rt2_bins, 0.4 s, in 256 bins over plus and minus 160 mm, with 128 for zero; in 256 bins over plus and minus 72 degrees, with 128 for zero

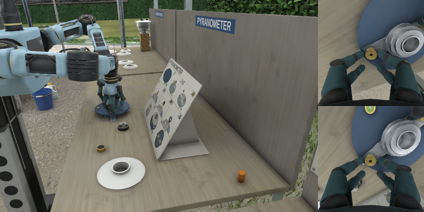R 405 -27 52, -1 0 -100, 67 74 0, 29, tips 18 -23 131, 19 23 131, -19 22 131, -19 -22 131. L 374 121 52, 0 0 -100, -47 -88 0, 29, tips 19 23 131, 19 -23 131, -19 -22 131, -19 22 131. Base. Camera 436 -1040 498, 16 90 -41, 98 -19 -3

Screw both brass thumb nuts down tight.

0 127 128 128 128 127 127 216 128 132 128 128 123 127 128 123 127 128 133 127 129 128 128 128 128 127 217 128 122 128 128 135 128 128 135 128 128 121 128 128 128 128
